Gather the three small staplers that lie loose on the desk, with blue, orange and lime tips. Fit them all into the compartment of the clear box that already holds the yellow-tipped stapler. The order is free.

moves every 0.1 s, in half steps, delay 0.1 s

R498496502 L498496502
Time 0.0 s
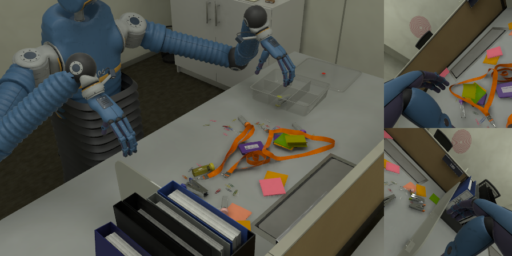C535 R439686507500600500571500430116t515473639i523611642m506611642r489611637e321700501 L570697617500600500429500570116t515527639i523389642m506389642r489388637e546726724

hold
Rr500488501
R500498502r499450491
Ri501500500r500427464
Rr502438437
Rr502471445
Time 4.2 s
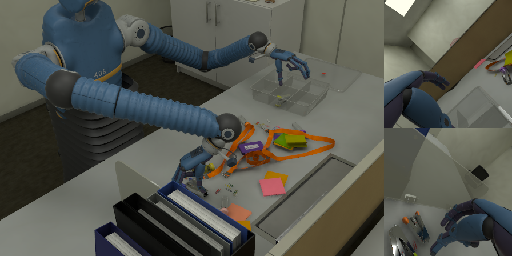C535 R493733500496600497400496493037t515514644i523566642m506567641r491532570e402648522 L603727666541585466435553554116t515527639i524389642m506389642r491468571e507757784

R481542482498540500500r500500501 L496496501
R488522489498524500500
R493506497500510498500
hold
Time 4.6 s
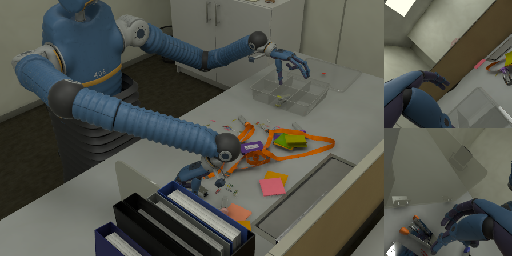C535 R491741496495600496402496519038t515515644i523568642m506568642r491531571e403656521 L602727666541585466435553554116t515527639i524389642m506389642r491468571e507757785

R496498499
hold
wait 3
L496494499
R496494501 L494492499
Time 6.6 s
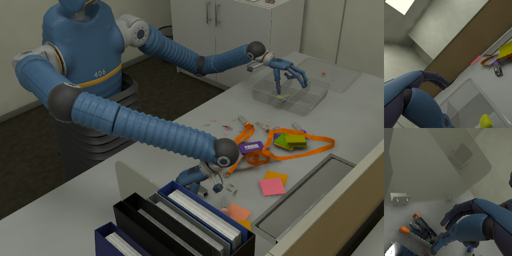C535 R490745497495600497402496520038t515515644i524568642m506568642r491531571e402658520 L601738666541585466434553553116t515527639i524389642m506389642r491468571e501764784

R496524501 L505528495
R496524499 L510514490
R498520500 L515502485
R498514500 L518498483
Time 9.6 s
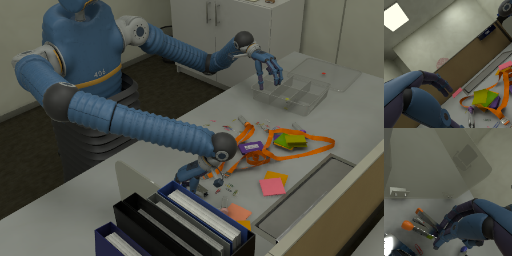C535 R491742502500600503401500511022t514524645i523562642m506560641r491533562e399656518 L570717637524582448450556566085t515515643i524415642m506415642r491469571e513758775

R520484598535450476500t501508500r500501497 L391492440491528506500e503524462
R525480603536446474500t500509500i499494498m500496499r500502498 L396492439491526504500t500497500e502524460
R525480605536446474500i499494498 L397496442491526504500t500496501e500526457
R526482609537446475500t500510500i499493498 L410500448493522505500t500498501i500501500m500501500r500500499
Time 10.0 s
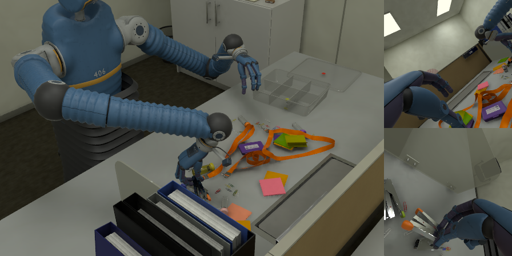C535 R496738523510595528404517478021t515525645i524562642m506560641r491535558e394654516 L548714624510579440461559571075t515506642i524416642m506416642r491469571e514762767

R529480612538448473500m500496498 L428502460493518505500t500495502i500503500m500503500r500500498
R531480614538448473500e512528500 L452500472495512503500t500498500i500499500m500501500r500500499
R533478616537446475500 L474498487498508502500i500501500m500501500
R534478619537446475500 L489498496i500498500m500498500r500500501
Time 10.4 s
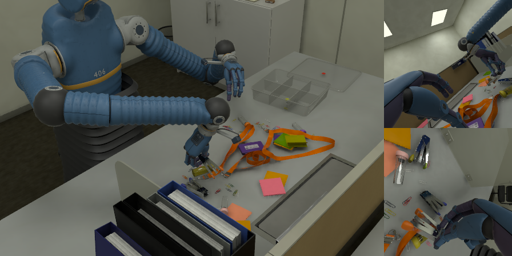C535 R502734548510582556423542452020t514525645i524561642m506560641r491536558e394658515 L532715615500577436469561573068t515501643i524418642m506418642r491469570e514766761

R536480621537448475500
R537480623538448473500e549544520
R539478626538448473500
R538476621536450474500 L498496500
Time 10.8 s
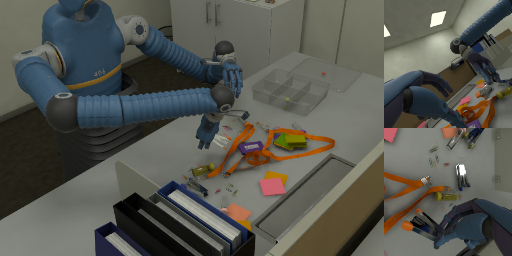C535 R508730571499566575450565442020t514525645i524561642m507560641r491536558e402666518 L531715614499576436470561573070t515501643i524416642m506416642r491469570e514766760

R535478613531456477500t502509500i499494498
R528480589526466483500 L496496499
R518486563519476487500
R508490532509488494500
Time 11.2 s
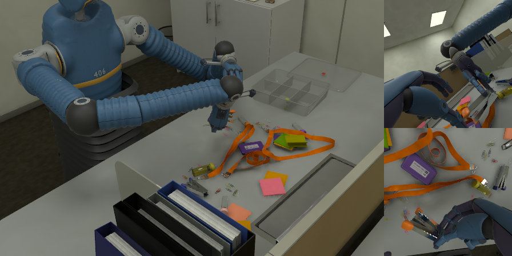C535 R515725596480548585482584448020t515525645i524561642m507560641r491536558e413674524 L531715614499576436470561573070t515501643i524416642m506416642r491469570e514766760

hold
R498494500502500498500
R496498499
hold
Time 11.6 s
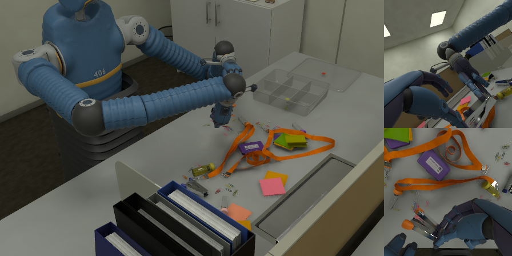C535 R517723602475544586490587453020t515525645i524561642m507560641r491536558e415676526 L531715614499576436470561573070t515501643i524416642m506416642r491469570e514766760

hold
R498496500 L494502497508492500500t500498500i500502500m500502500
L491510494516484499500t500495501i500505500m500505500
L487520491521480498500t499492501i500509500m500509500
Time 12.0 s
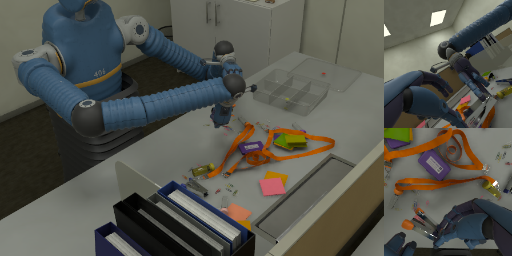C535 R517724602475543586490588453020t515525645i524561642m507560641r491536558e415677525 L531716614500578437468560574069t515501643i524416642m506416642r491469570e515765759

L486528489519482498500t499490501i500510500m500510500
L486530487513488498500t500489501i500511500m500511500
L488524488t500489501i500511500m500511500
L491514492t500489500i500511500m500511500
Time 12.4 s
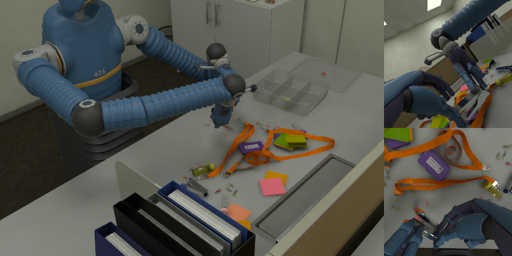C535 R517724602475543586490588453020t515525645i524561642m507560641r491536558e415677525 L529722613508585448460551576047t515489644i524428642m506428642r491469570e517766754

L494506497t500488500i500511500m500511500
Lt500497500i500504500m500503500
Lt500495500i499504499m500504499r500500499
Lt501488500i499506498m500506497r500500496
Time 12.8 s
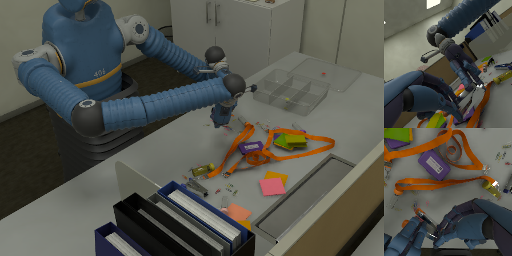C535 R517723602475543586490588453020t515525645i524561642m507560641r491536558e415676525 L528725611508585448459550576022t515477644i524441642m506440643r491469570e515767753

Lt501480500i499510497m500510496
Lt501481499m500510496r500500496
L496496499i499509497m499511496r500499496
R498496502498500500500t500509500 Li498509497m499512496
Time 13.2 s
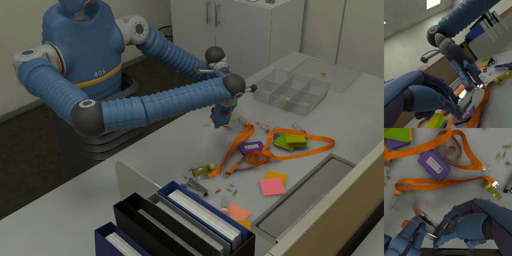C535 R517723602475543587490588453020t515525645i524561642m507560641r491536558e415677525 L528725611508585448459550576016t515473645i524443642m507440642r491468566e515767753

Lr500499497
Lr500499497
L498496500
Lt502482499r500499497
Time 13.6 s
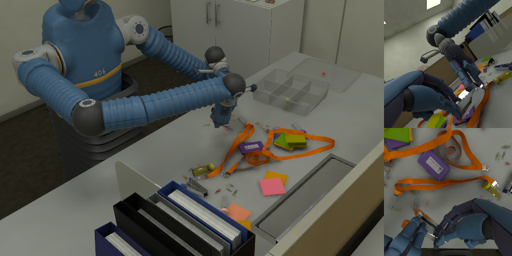C535 R517723602475544586490587452020t514526645i524561642m507560641r491536558e415676526 L528725611508585448459551576016t514473644i523444642m506441643r491467562e515767753

Rt500504500i500497499m500498499 L498494500
R496494499t499500500i500499500m500499500 Lr500499498
R496492499t500499500i500501500m500501500 L498492500r499498498
Rt500499500
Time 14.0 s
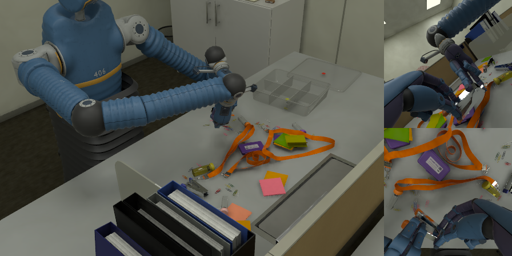C535 R517723602475544586490587452021t514525645i524562643m507560641r491536558e415676526 L528724611508585448460551576016t514473645i523444642m506441643r491466559e516767753

Rt500499500i500501500m500501500
Rt500499500i500501500m500501500
Rt500494500i500505500m500505500r500500501
R498496500t500490499i500506499m500507500r500498506
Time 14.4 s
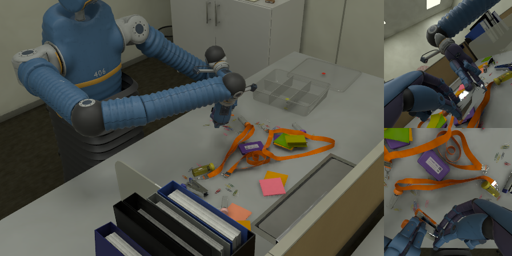C535 R517723602475544586490587452024t514523645i524564643m507562642r491536558e415676526 L528724611508585448460550576016t515473645i523443642m506441643r490464558e516767753

R500492492r500498506 L496496501
R504488480t500495500i500502500r500498507
R507482465r500498506e502492502 L500496502
R507478451498502502500r500498506e502486502 L505494507
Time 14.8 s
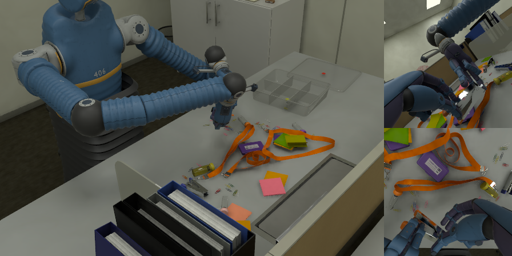C535 R517722600475544586490587452040t514514644i524569642m507568642r491533564e415676525 L528724611508585448459550576016t515473645i523443642m506442643r490464558e516767753

R504480436493510505500e493486497 L519490520503496496500
R496492428488522510500e485484491 L538486536505490495500
R486506416481534515500e474476485 L557482554508486491500
R478514402472544519500 L574480569510484490500
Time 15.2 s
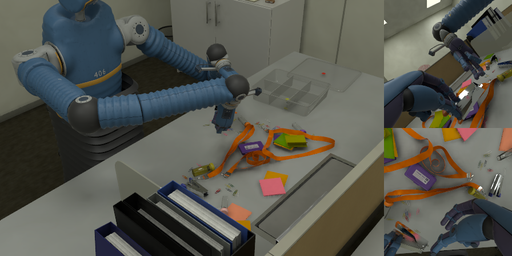C535 R519720590478546586485586450041t514513645i524569643m507569642r491531570e412672524 L532723614510586449459550576016t515473645i523443642m506442643r490464558e517765757

R474520393467550522500 L583484577512482488500e501458569
R473522389465552524500 L588488580512482488500e495462566
R471522386465554524500 L588494580512482488500
R471520384465554524500 L588498580512480488500
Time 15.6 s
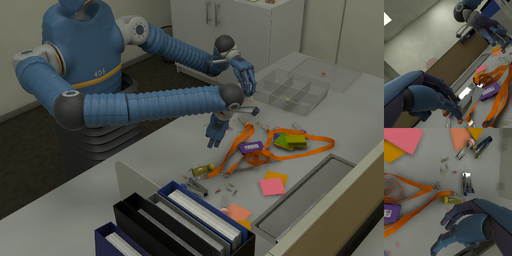C535 R516725566500564577452568444041t514513645i524569643m507569642r491531570e404664520 L551721632523588459453547574016t515473645i523443642m506442643r490464558e517756771

R473518385464554526500 L588502580512480488500
R473518385464554526500 L588508582513480486500
R475518385464554526500e508484510 L588514582513482486500t501483499i499508497
R473516385465554524500e520486512 L588518580512482488500
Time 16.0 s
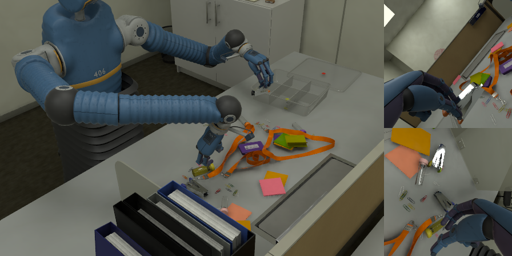C535 R511731540514582556421543456041t514513645i524569643m507569642r491531570e400659518 L571722650535589470446545571016t515473645i523443642m506442643r490464558e513749784

R476514383465554524500 L585520577512480488500
R476516381464556526500 L580524572511482488500
R478514382464554526500 L566520560510486490500
R478514382465554524500 L549516544508488491500
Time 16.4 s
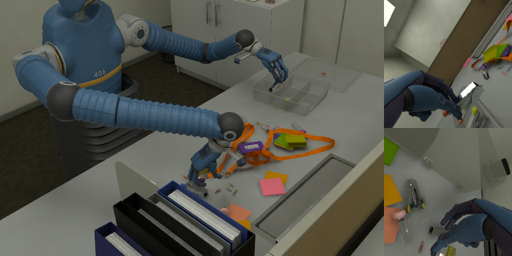C535 R507735517516594531405523480041t514513645i524569643m507569642r491531570e403657520 L587726665544588481441544568016t515473645i524443642m506442643r490464558e508748791

R478514390467550522500 L528508526505492495500
R483512407474542519500 L510502510
R488506435481528515500
R491502462486516508500 L498496502500500498500
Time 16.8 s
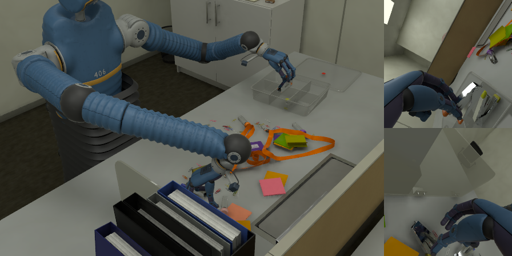C535 R503739489504600502402504517041t514513645i524569643m507569642r491531570e411662525 L597730673549586488439543566016t515473645i524443642m506442643r490464558e507748793

R495500485491508502500
hold
R498498500500500500500
hold
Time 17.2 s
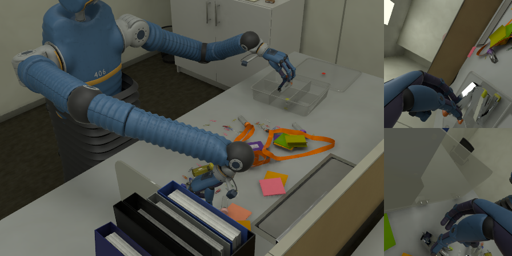C535 R502740483501600496403502525041t514513645i524569643m507569642r491531570e414664526 L597730674550586489439544566016t515473645i524443642m506442643r490464558e506749793

hold
R498498502 L498502498500498498500
R498502502 L498508498503496496500
R498508502 L498516498503496494500
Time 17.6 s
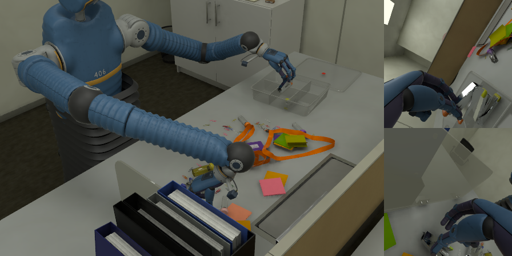C535 R502740483500600496403501525041t514513645i524569643m507569642r491531570e414665526 L597730674550586489439544566016t515473645i524443642m506442643r490464558e506749793

R498514502 L500522498
R496520501 L500528498501498496500
R495524503 L498530500
R496526501500500502500 L496534501
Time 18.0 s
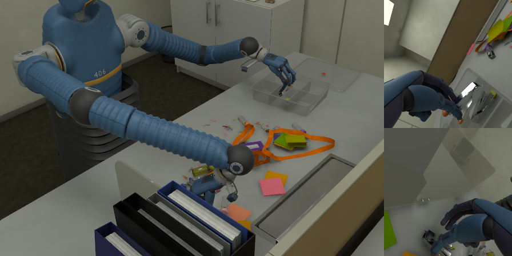C535 R502743483500600496403501524041t514513645i524569643m507569642r491531570e415667526 L598736673553585491439545565016t515473645i524443642m506442643r490464558e504752792

R498526502e519522516 L498536502500500500500
R498526502 L498536500
R498524502 L498530500
R498524502 L498524498
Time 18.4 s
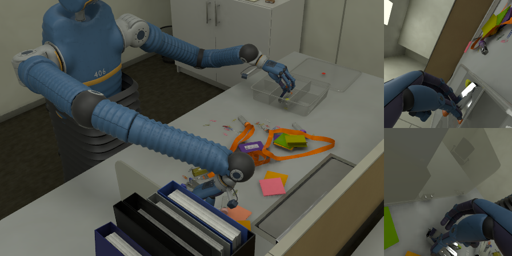C535 R502749483499600496403501525041t514513645i524569643m507569642r491531570e416669527 L598744673553585492439545565016t515473645i524443642m506442643r490464558e500757792

R498518502 L500514498500498500500
R496510499 L503506496
R496504499 L503500494500498500500
L503496496
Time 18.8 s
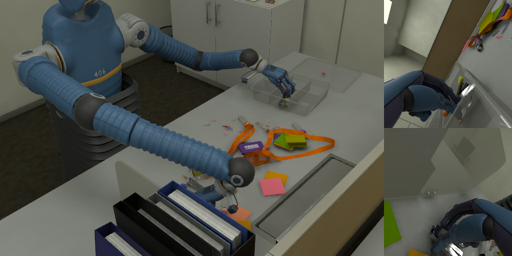C535 R502754484499600496403500524041t514513645i524569643m507569642r491531570e417672527 L598748673553585492438545565016t515473645i524443642m506442643r490464558e499759791

L500496498
hold
hold
R496498501i500497500m500499501 L498496502t501488500i499506498m500508496
R496500501t501504500i500494500m500495501 Lt500496500i500502499m500503499
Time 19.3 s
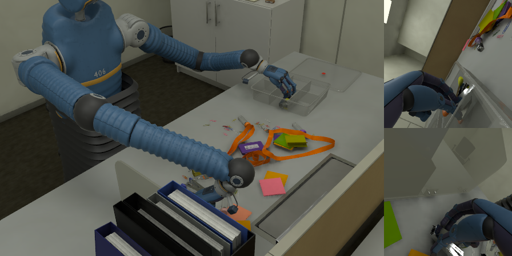C535 R502754483499600496403500524041t514513645i524569643m507569642r491531570e417672527 L599749672553585492438545564016t515473644i524443642m506441643r490464558e499759790

Rt501507500i500491500m500492500 Lt500501500i500499500m500499500
R498498500t500510500i500490500m500490500
Rt500511500i500494500m500494500 L498494500i500499500m500499500
Rt500501500i500499499m500499499 L498490500t500501500i500499500m500499500
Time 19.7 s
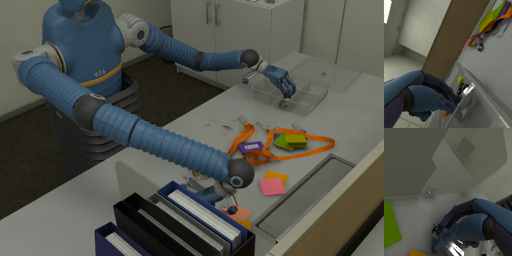C535 R502755483499600496403501524030t515518645i524562643m507563643r491531570e417673527 L599749672553585492438545564019t515475644i524443642m507440643r490464558e499759790

R498496502t501504500i499497498m499497497r500500499 L496470501t500503500i500496500m500497499
R498492502t501508501i499495498m499495497r500500496 L493446503t500507500i500492500m500494499r500502504
R496478501t501511501i499494498 L491422502t500510500i500490500m500492499r500502506
R496466501t501511501i499494498m500494498r500500496 L486410499498502502500r501502506
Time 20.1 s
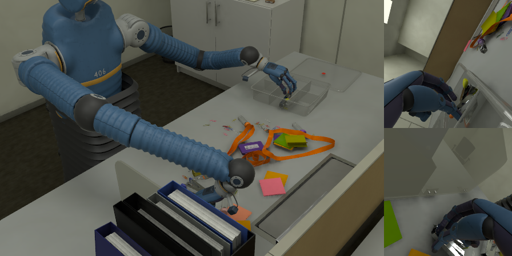C535 R502755484499600496403500524027t515519644i524560642m506562642r491531569e417672527 L599744673553585492438545564026t515478645i524438642m507437642r490465558e501757791

R497454506500498498500t500508500i499495498m500494498r500501496 L472414488495506505500r501501507
R500446512503494496500 L458428476490512510500r501502506
R504446531509488494500t500508500i499495499r500501497 L439438456485520515500r500502505
R510452553516482491500r500501497 L424440441482526519500r500501503
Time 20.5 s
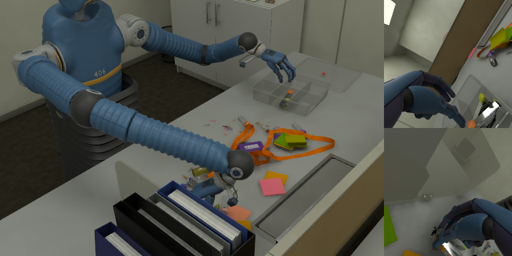C535 R502746485501600496403502523022t515522645i523558641m506560642r491532564e415667526 L594728670549586487439545565040t515486644i524431642m507431642r491467567e508750790

R517464579523472488500 L415442433480530521500
R524468596527464485500r500501497 L410444430477530522500
R528474609530462481500e490482498 L410450430475532524500
R527476611532462482500m500496499r500501498 L410456428475532524500
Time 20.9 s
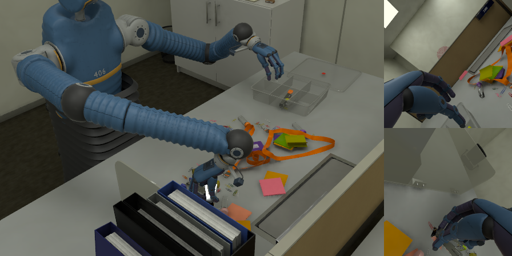C535 R506739498507599509400506508021t515522645i523557642m506560642r491533561e410661524 L579718657535589469445546570041t515486644i524431642m507431642r491468570e513747786

R529476614532460482500 L410462426477532524500
R531478614532458480500r499502499 L410466426477532524500
R533478614532460480500 L410470426475532524500
R533478614534460482500 L410476426475532524500e503550429
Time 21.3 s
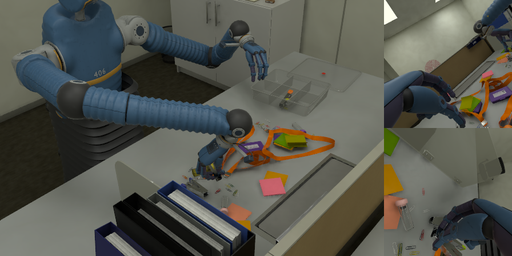C535 R512735523513593533404520482021t515522645i523558642m506560642r491534558e408658523 L559709641511586450453549573041t515486644i524431642m507431642r491468570e517750778

R535480615532460482500 L412484426477532524500e498556424
R535482615532460480500 L418488429477530522500
R535482617532460480500 L430492440480524519500
R535482617532460482500e542532526 L448496455485518513500
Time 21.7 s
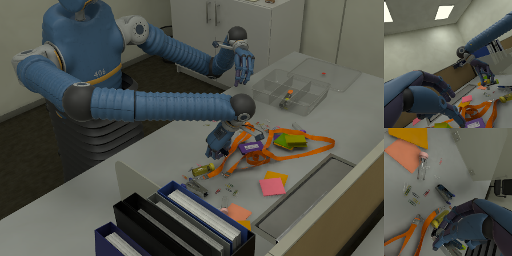C535 R521730551511579560418541460021t515522645i523558642m506560642r490536558e412662525 L538705623482575436462555574041t515486644i524431642m507431642r491468570e518759763

R536482619532460482500e550528534 L468498474492510509500
R538484619532460482500 L484496489495506505500
R540484620532460480500 L493496497498502502500
R539486617532460482500
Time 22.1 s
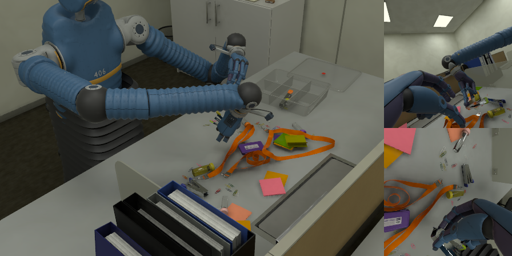C535 R528726577499563578438561450021t515522645i523558642m506560642r490536558e421667531 L530704616471568433465558574041t515486644i524431642m507431642r491468570e517764757

R536486611530464481500
R533488602528468483500
R526490578521476488500
R516492554514484492500e534516537
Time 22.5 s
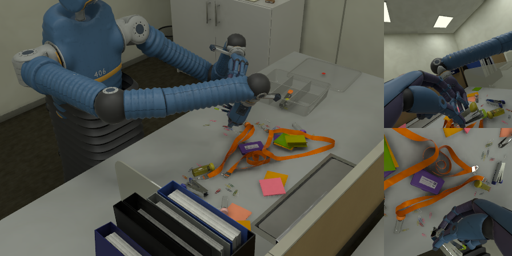C535 R535723601483546587461578451021t515522645i523558642m506560642r490536558e431675540 L530704616471568433465558574041t515486644i524431642m507431642r491468570e517765756

R505492525507492495500
hold
L496494499
hold
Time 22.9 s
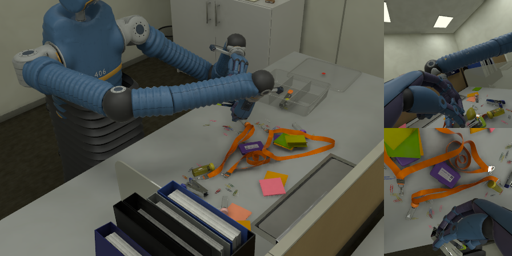C535 R537722609478541588467582454021t515522645i523558642m506560642r490536558e435676544 L530704616471568433465558574041t515486644i524431642m507431642r491468570e517765756

hold
R498498502 L492506498502508502500
L486516497506516503500
L483528493506516503500
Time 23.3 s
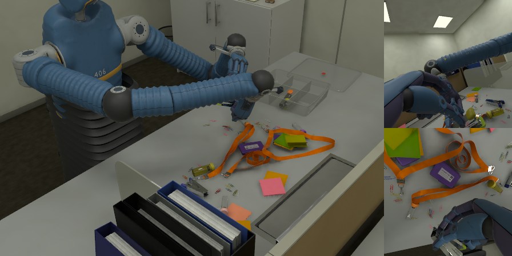C535 R537722609478541589467582454021t515522645i523558642m506560642r490536558e435676544 L530705616469568433466557574041t515486644i524431642m507431642r491468570e517765756

L482534488504512503500
L484532487
L490520490
L493508495
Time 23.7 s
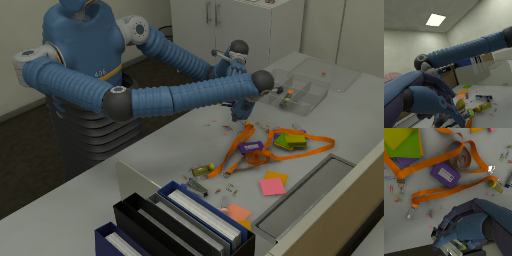C535 R537722609478541589467582454021t515522645i523558642m506560642r490536558e435676544 L526712614462569438472555579041t515486644i524431642m507431642r491468570e516766756

hold
hold
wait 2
L498500498t500499500i500502500m500502500
L496502497t500495500i500505500m500505500
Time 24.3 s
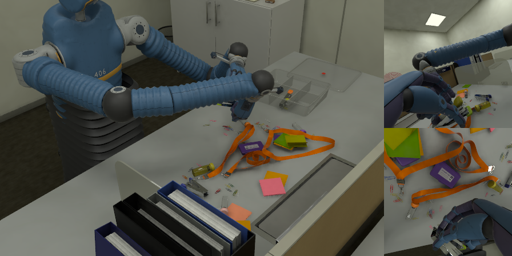C535 R537722609478541589467582454021t515522645i523558642m506560642r490536558e435676544 L526714614462569438472555579041t515486644i524431642m507431642r491468570e515767755

L496502497t500492500i500508500m500509500
Lt500490500i500510500m500510500
Lt500498500i500501500m500501500
Lt500494500i500503499m500502499r500500499
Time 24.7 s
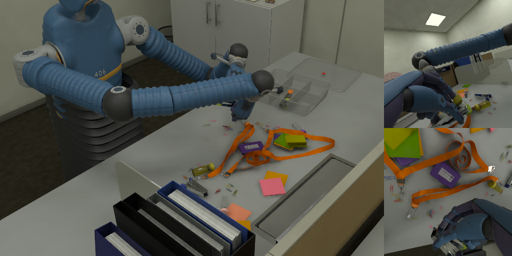C535 R537722609478541589467582454021t515522645i523558642m506560642r490536558e435676544 L526715613462569438472555579025t515479645i524439642m507439642r491468570e515768755

Rt500506500i500496499m500497499 Lt501490500i499505498m500504498r500500496
Rt500504500i500497499 Lt501491501i499505499m500505499
Lt501493500i499506499m500504499r500500496
Lt501492500i499507498m499504499r500499496
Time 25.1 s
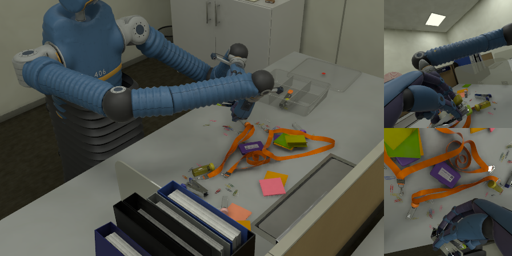C535 R537722609478541589467582454022t514522645i524557642m506560643r490536558e435676544 L526715613462569438471555579018t514474645i524440642m507442641r491468567e515768755

Lt501490499i499508497m499505498
R498494500t500502500i500499499m500499499 Lt501489499r500499497
R498492500t500501500i500501500m500499500 L496494501t501488499i499509497m500505498r500499497
Rt500499500m500501500 L496492501t501488500r500499497
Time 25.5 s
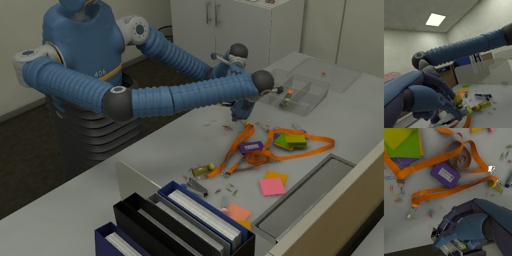C535 R537722609478541589467582454022t514522645i524557642m506560643r490536558e435676545 L526715613462569438472555579017t514474644i524441642m506443641r491467563e515768755

R496494499i500501500 Lr500499497
Rt500498500i500501500m500501500
Ri500502500m500502500 L498496500t502489500r500498498
Rt500495500i500505500m500505500r500500501
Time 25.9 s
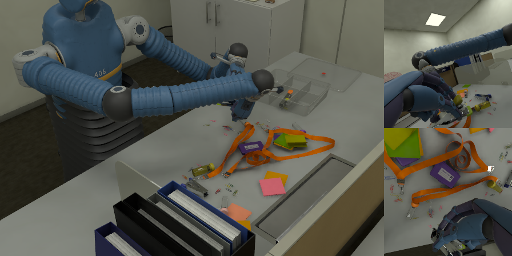C535 R537722609478541589467582454025t514520645i524559642m507562643r490536558e435676544 L526714613462569438471555579017t514473644i524441642m506443641r491466559e515767755

Rt501493500i500510500m500507500r500498505
R499492494i500508500m500506499r501496508
R502488480t501498499m500503499r501496508
R503482462r501498506 L500496502502500500500
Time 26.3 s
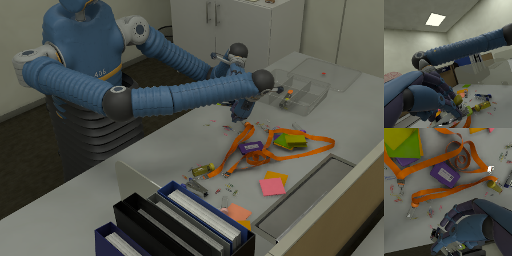C535 R537722609478541589467582454037t514515645i524566642m507568643r490534561e435676545 L526714613462569438471555579017t514474644i524441642m506443641r491464558e515767755

R502478445498500500500r500500504 L505494507502498500500
R491482431492504500500t500499500r500500503 L519492520504494501500
R471494417482506501500 L536490535506486499500
R448508402471510503500 L555490553508478500500e493480549
